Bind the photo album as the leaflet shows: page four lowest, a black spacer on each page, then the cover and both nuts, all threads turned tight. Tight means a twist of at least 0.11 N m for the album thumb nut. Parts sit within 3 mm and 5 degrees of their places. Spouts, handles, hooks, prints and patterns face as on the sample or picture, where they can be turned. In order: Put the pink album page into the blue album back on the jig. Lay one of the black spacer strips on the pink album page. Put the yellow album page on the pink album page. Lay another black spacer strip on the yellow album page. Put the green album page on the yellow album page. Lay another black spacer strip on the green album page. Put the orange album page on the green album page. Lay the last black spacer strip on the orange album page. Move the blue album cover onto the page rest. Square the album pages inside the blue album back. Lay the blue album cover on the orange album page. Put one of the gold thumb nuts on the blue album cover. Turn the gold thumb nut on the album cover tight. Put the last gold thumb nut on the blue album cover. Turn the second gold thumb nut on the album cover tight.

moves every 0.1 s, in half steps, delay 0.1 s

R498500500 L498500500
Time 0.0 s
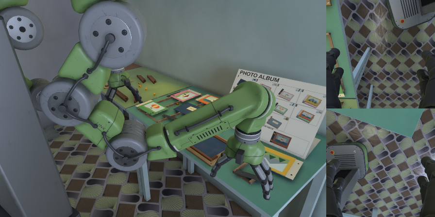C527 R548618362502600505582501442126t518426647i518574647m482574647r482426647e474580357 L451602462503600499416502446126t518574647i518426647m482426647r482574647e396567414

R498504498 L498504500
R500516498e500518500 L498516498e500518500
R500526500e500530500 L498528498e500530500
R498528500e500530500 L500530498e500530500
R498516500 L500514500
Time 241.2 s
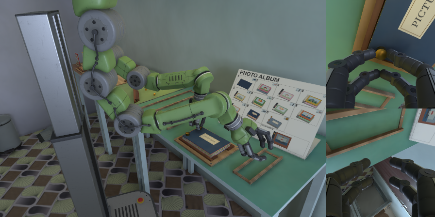C527 R582627402568573492565446553030t518477647i518522646m482522646r482477646e464597417 L534642476493600505444500417015t519516646i518485646m482493643r482506643e466585499

Lt500502500i500498500m500498500r500502500
Lt500502500i500498500m500498500r500503500
Lt500503499i500497499m500497500r500503500
Lt500501500i500498500m500495501r500506501
Lt500501500m500493502r500508502
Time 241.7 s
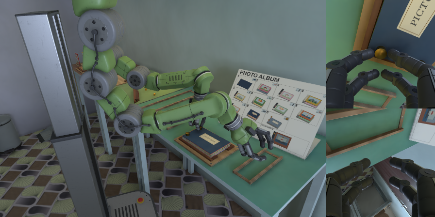C527 R582627402568573492565446553030t518477647i518522646m482522646r482477646e464597417 L534642476493600505443500418022t519519646i518481646m482490643r482509643e466585499

Lm500492503r500508503
L498498502500496500500r500507503
L496498498500478498500m500496502
L495498494500454498500m500497501r500503501
L493498491500422500500
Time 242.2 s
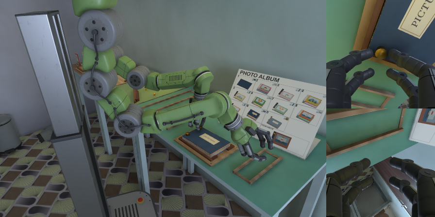C527 R582627402568573492565446553030t518477647i518522646m482522646r482477646e464597417 L534642476493600505448500415024t519520646i518480646m482482646r482519646e466585499

L495496488498400500500
L497498486498388500500
L501498486500386500500
L503498486500386500500
L507498487500386500500
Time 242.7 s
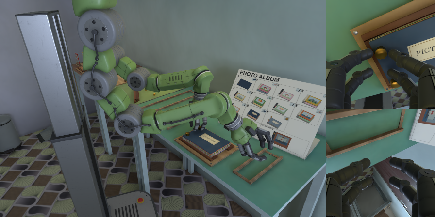C527 R582627402568573492565446553030t518477647i518522646m482522646r482477646e464597417 L534642472492600498530500405024t519520646i518480646m482480647r482520646e466587499

L507500489500386500500
L511498493500386500500
L512498495500386500500
L514498499500386500500
L512500501500386500500
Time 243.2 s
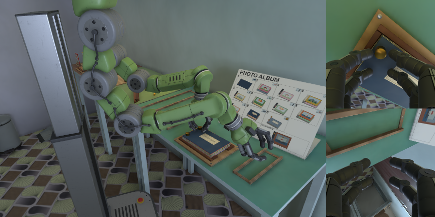C527 R582627402568573492565446553030t518477647i518522646m482522646r482477646e464597417 L537642469498600492597500475024t519520646i518480646m482480647r482520646e466590500

L513498505500386498500
L513498507500386498500
L511498509500386500500
L509498513500386500500
L506500515500386500500
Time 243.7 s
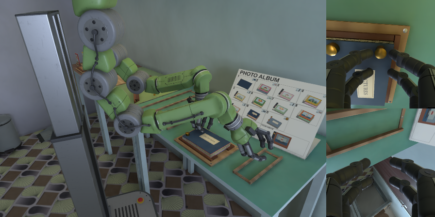C527 R582627402568573492565446553030t518477647i518522646m482522646r482477646e464597417 L541642470506600494572500569024t519520646i518480646m482480647r482520646e465591500

L504498516498386500500
L500498516498384500500
L496498517500384500500
L494500517500386500500
L492500515500386500500
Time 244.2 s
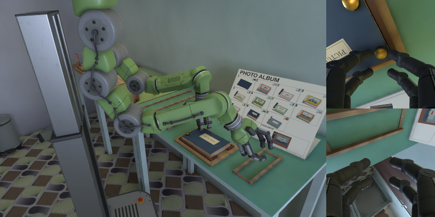C527 R582627402568573492565446553030t518477647i518522646m482522646r482477646e464597417 L542642474508600502478500598024t519520646i518480646m482480647r482520646e465592499

L490498515500386500500
L485500512500386500500
L483500510500386500500
L483500506500386500500
L484498504500390500500t500498500i500502500m500503500r500498500
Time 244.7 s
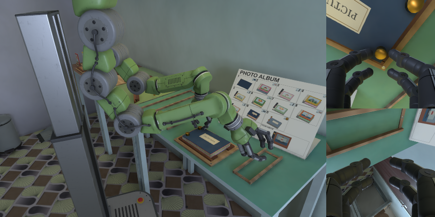C527 R582627402568573492565446553030t518477647i518522646m482522646r482477646e464597417 L539642477503600508406500533024t519520646i518480646m482480647r482520646e466592499

L484500502500410500500t500495500i500505500m500505500r500496500
L488500499500434500500m500505500
L492498499500464500500t500495500i500505500m500505500r500496500
L496498500500486500500t500499500i500501500m500501500r500499500
Lt500495498i500507497m500506497r500494498
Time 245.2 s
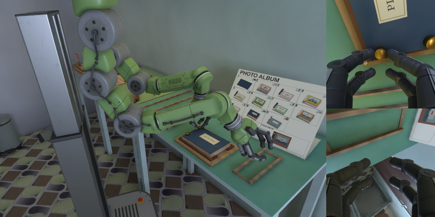C527 R582627402568573492565446553030t518477647i518522646m482522646r482477646e464597417 L536642477497600508407500464017t519516647i518483647m482485647r482516646e466592499

Lt500491496i500513494m500512495r500489495
L498500502500506500500t500486494i500520491m500518492r500482492
L502498502500524500500t500480490i500528486m500522488r500477488
L504498504500546500500i500528486m500518490
L508498501500576500500t499478490i500530485m500519490r500481490
